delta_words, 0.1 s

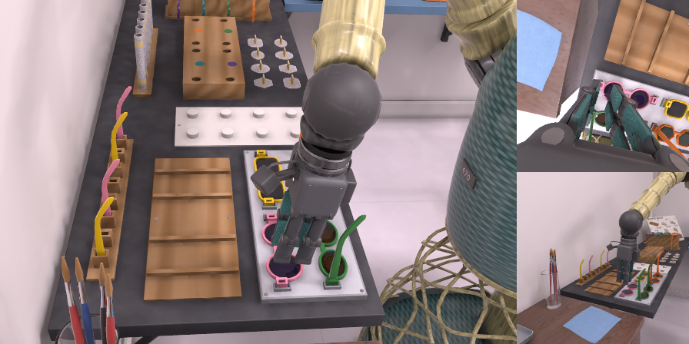R 81 547 525, -14 99 -1, -9 0 100, 20. Camera 640, 4 63 78, 100 -6 0

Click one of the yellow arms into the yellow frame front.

R left 55 down 1 away 4 tipaway 0
